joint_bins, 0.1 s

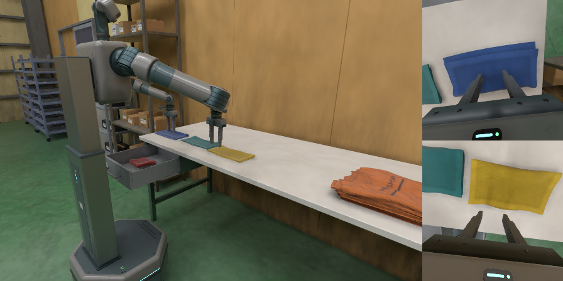R joints 53 54 -74 105 -113 80 50, 536 -328 881, -1 3 -100, -2 -100 -3, 59. L joints 67 38 -94 84 73 -70 49, 628 265 838, 0 0 -100, 0 100 0, 58. Torso joints 851. Base. Camera -511 -1357 1356, 67 68 -30, 71 -70 -1

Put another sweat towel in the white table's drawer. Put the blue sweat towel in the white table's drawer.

128 125 128 113 130 124 117 117 128 128 128 128 128 128 128 115 128 128 128 128
